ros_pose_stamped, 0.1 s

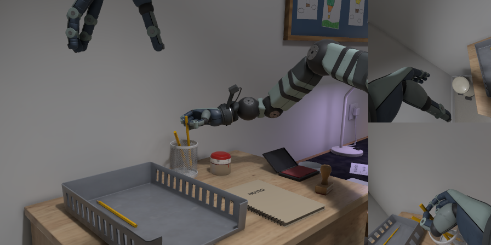R 514 -544 156, 59 76 -28, 79 -61 0, 0, tips 15 29 91, 16 44 92, 5 38 54, -8 35 48. L 561 -2 377, 0 0 -100, -100 0 0, 81, tips 13 10 103, 18 -89 104, 3 -89 105, -11 -90 102. Camera 445 464 372, 7 -98 -20, -100 -7 0
right_pose: {position: {x: 0.5138, y: -0.5443, z: 0.1564}, orientation: {x: -0.718, y: -0.353, z: -0.540, w: 0.263}}
right_gripper: {position: 0.0000}
right_thumb: {thumb_x: 0.0150, thumb_y: 0.0292, thumb_z: 0.0906}
right_index: {index_x: 0.0164, index_y: 0.0442, index_z: 0.0921}
right_middle: {middle_x: 0.0054, middle_y: 0.0376, middle_z: 0.0540}
right_ring: {ring_x: -0.0082, ring_y: 0.0352, ring_z: 0.0479}
left_pose: {position: {x: 0.5609, y: -0.0017, z: 0.3767}, orientation: {x: -0.708, y: 0.706, z: 0.001, w: 0.000}}
left_gripper: {position: 0.0806}
left_thumb: {thumb_x: 0.0126, thumb_y: 0.0103, thumb_z: 0.1033}
left_index: {index_x: 0.0178, index_y: -0.0890, index_z: 0.1043}
left_middle: {middle_x: 0.0034, middle_y: -0.0895, middle_z: 0.1053}
left_ring: {ring_x: -0.0106, ring_y: -0.0901, ring_z: 0.1021}

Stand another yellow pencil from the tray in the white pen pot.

right_pose: {position: {x: 0.5151, y: -0.5429, z: 0.1558}, orientation: {x: -0.718, y: -0.353, z: -0.540, w: 0.263}}
right_gripper: {position: 0.0002}
right_thumb: {thumb_x: 0.0156, thumb_y: 0.0344, thumb_z: 0.0883}
right_index: {index_x: 0.0170, index_y: 0.0387, index_z: 0.0890}
right_middle: {middle_x: 0.0054, middle_y: 0.0371, middle_z: 0.0542}
right_ring: {ring_x: -0.0082, ring_y: 0.0349, ring_z: 0.0484}
left_pose: {position: {x: 0.5608, y: -0.0017, z: 0.3767}, orientation: {x: -0.708, y: 0.706, z: 0.001, w: 0.000}}
